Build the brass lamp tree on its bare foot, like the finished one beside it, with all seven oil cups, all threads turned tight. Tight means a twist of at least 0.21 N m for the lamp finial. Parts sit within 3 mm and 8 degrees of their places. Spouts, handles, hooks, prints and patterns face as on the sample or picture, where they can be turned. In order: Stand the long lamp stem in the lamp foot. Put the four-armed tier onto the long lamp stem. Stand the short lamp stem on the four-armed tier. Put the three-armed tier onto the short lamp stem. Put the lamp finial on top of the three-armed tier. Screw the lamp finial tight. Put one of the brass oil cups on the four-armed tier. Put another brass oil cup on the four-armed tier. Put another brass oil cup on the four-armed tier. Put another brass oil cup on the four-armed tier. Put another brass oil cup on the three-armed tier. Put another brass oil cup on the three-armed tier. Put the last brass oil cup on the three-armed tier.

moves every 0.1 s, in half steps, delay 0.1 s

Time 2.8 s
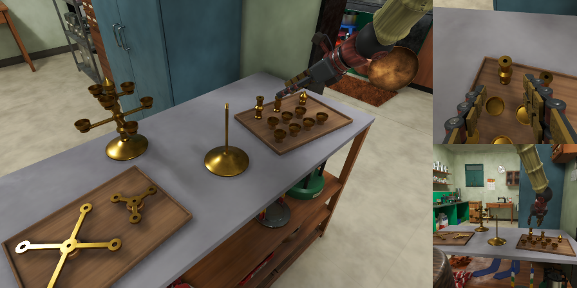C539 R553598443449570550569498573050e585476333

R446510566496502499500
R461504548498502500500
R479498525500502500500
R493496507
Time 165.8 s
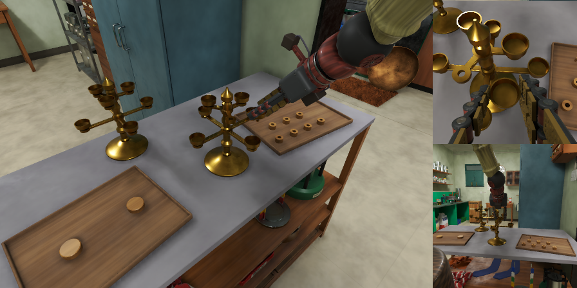C539 R524583388455575549573500568039e572453287

R426450481500500502500
R451482488
R477512492
R495518495500500502500
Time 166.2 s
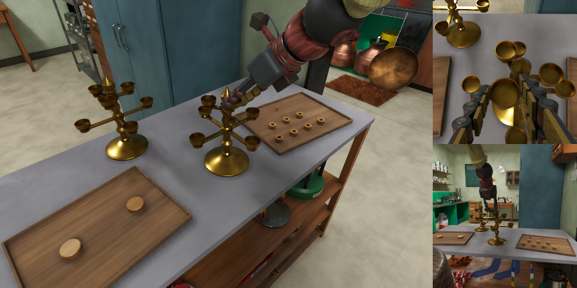C539 R509574384455575549573500568039e567447282

hold
hold
hold
hold
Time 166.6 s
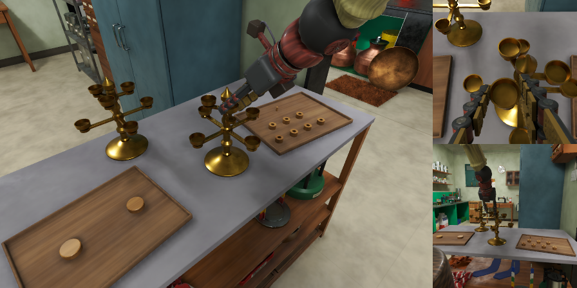C539 R509576384455575549573500568039e567449282

hold
hold
R502496500
hold
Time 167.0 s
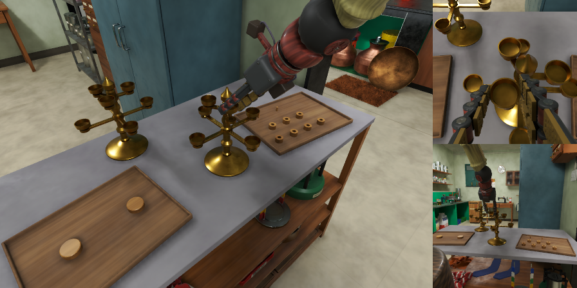C539 R509577384455575549573500568039e567449282

hold
hold
R502506498
R502514498502500498500
R502518498
